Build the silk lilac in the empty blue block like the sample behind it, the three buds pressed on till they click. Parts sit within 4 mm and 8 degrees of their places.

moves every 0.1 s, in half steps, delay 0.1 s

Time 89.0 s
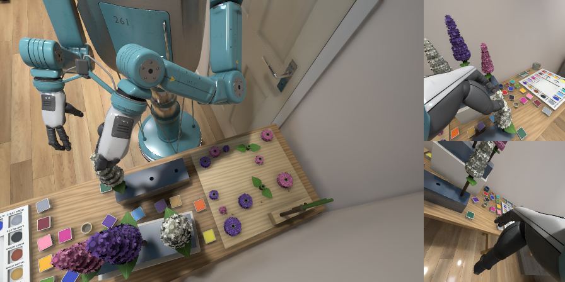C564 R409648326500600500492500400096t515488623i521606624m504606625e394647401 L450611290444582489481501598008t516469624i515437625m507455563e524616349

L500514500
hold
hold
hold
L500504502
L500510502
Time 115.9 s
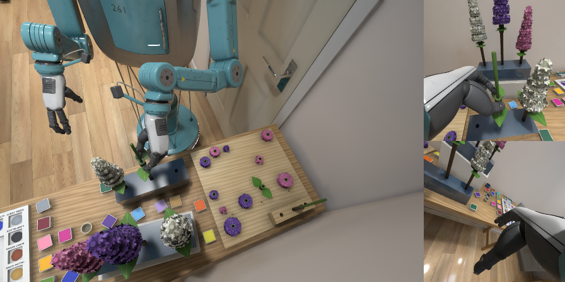C564 R405648340500600500493500400096t515488623i521606624m504606625e389647415 L469633297453582467442500582013t515473624i515436626m507455562e526629376

L506492504
L523488515t500499500i500499500m500500502
L547490526t500501500i500496500m500501507
L569506515500496500500t500506500i500491500m500501505e559504526
L584528495498492500500t500512500i500486500m499501507
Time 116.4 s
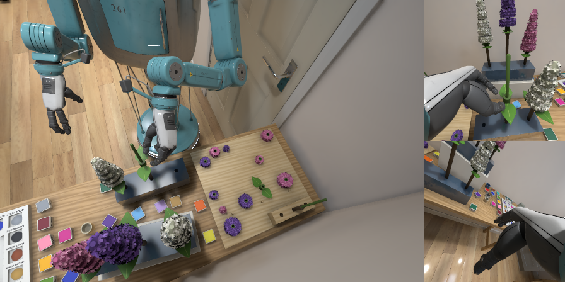C564 R405648340500600500493500400096t515488623i521606624m504606625e389647415 L476631301453582467442500581014t515474624i515433626m507456566e530629377

L587544473498490502500t500516500i500483500m499500505
L585552463498488502500t500514500i500487500m500500505
L584558459496484502500m500500503
L584558459496482504500t500504500m500500502
L584558459496480504500e521502521
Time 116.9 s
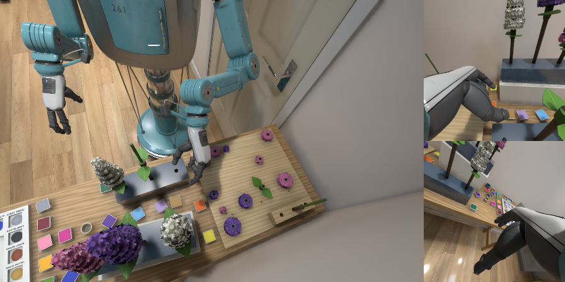C564 R405648340500600500493500400096t515488623i521606624m504606625e389647415 L500645292456580459432500573042t515492624i515415626m506456574e544631387

L584558459494478504500e513502515
L584556459494474504500e504504512
L582558459494472504500e494508506
L582556459492472504500
L582558459492470504500
